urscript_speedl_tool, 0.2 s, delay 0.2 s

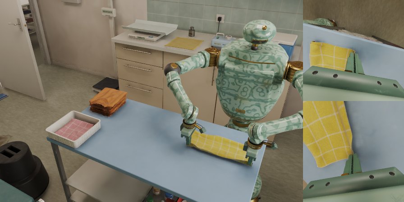R 190 968 1133, 3 100 6, -49 7 -87, 2. L 479 968 973, 2 100 7, -48 7 -88, 2. Base. Camera 1001, -1 52 85, 100 2 0

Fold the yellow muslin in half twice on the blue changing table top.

speedl(in_tool([-0.001, 0.048, 0.020, 0.00, 0.00, 0.00]), a=5) # right
rq_move(255) # right
speedl(in_tool([-0.002, 0.051, 0.016, 0.00, 0.00, 0.00]), a=5) # left
rq_move(255) # left
set_base([0.000, 0.000, 0.00])
